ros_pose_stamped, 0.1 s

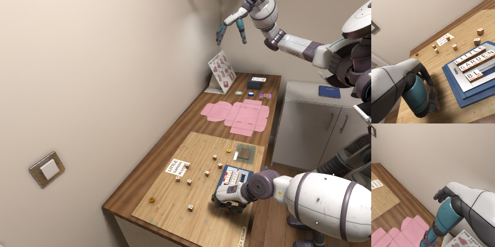R 619 -311 1375, 0 0 -100, 100 0 0, 119, tips 21 -14 152, 30 130 154, 6 130 155. L 619 425 891, 1 0 -100, -98 18 -1, 9, tips 24 -37 133, 26 -79 135, 9 -54 92. Base. Camera 642 915 1644, 19 -81 -56, -98 -18 -8
right_pose: {position: {x: 0.6193, y: -0.3108, z: 1.3755}, orientation: {x: 0.707, y: 0.707, z: 0.001, w: 0.001}}
right_gripper: {position: 0.1190}
right_thumb: {thumb_x: 0.0213, thumb_y: -0.0136, thumb_z: 0.1519}
right_index: {index_x: 0.0300, index_y: 0.1296, index_z: 0.1536}
right_middle: {middle_x: 0.0057, middle_y: 0.1302, middle_z: 0.1545}
left_pose: {position: {x: 0.6189, y: 0.4252, z: 0.8906}, orientation: {x: -0.639, y: 0.769, z: 0.000, w: 0.004}}
left_gripper: {position: 0.0091}
left_thumb: {thumb_x: 0.0242, thumb_y: -0.0369, thumb_z: 0.1330}
left_index: {index_x: 0.0261, index_y: -0.0790, index_z: 0.1353}
left_middle: {middle_x: 0.0087, middle_y: -0.0539, middle_z: 0.0924}
base: {forward: 0.0000, left: 0.0000, turn_left: 0.000}

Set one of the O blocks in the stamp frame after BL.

right_pose: {position: {x: 0.6197, y: -0.3109, z: 1.3752}, orientation: {x: 0.707, y: 0.707, z: 0.001, w: 0.001}}
left_pose: {position: {x: 0.6191, y: 0.4251, z: 0.8905}, orientation: {x: -0.639, y: 0.769, z: 0.000, w: 0.004}}
left_gripper: {position: 0.0054}
left_thumb: {thumb_x: 0.0242, thumb_y: -0.0409, thumb_z: 0.1330}
left_index: {index_x: 0.0271, index_y: -0.0740, index_z: 0.1353}
left_middle: {middle_x: 0.0087, middle_y: -0.0540, middle_z: 0.0934}
